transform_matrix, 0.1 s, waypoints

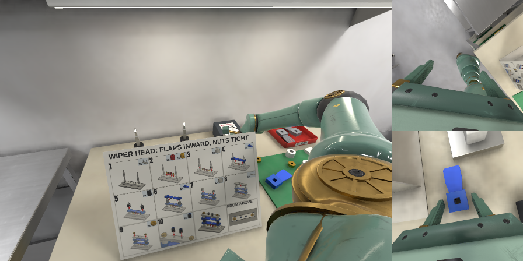R 366 -548 19, 28 42 -86, 82 -57 -1, 64. L 424 304 402, 0 0 -100, 0 -100 0, 110. Base. Head -49 35. Camera 105 -66 567, 54 -61 -58, -75 -66 0
right matrix: 0.492 0.823 0.283 0.366 0.708 -0.568 0.420 -0.548 0.506 -0.006 -0.862 0.019; gripper: 0.064
left matrix: 1.000 0.001 0.000 0.424 0.001 -1.000 0.000 0.304 0.000 0.000 -1.000 0.402; gripper: 0.110
base: 0.000 0.000 0.000
head: -0.850 0.619

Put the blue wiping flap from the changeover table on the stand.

right matrix: 0.491 0.823 0.285 0.366 0.707 -0.568 0.421 -0.548 0.508 -0.005 -0.861 0.019; gripper: 0.016
head: -0.848 0.620
